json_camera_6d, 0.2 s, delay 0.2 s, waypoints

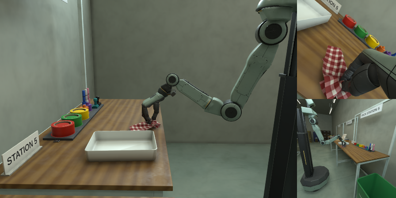R 11 124 1201, -1 97 23, -100 0 -5, 0, tips 19 47 149, 27 62 151, 5 59 150, -16 59 146. Base. Camera 1246, 1 -98 -22
{"arm": {"position": [0.011, 0.124, 1.201], "rotation": [0.053, 0.227, -0.973, -0.999, 0.005, -0.053], "gripper": 0.000, "thumb": [0.019, 0.047, 0.149], "index": [0.027, 0.062, 0.151], "middle": [0.005, 0.059, 0.150], "ring": [-0.016, 0.059, 0.146]}, "base": [0.000, 0.000, 0.000]}

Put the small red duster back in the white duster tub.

{"arm": {"position": [-0.019, 0.122, 1.211], "rotation": [0.054, 0.221, -0.974, -0.999, 0.002, -0.055], "gripper": 0.000, "thumb": [0.022, 0.077, 0.136], "index": [0.026, 0.042, 0.142], "middle": [0.006, 0.050, 0.145], "ring": [-0.016, 0.059, 0.146]}, "base": [-0.001, 0.000, 0.000]}
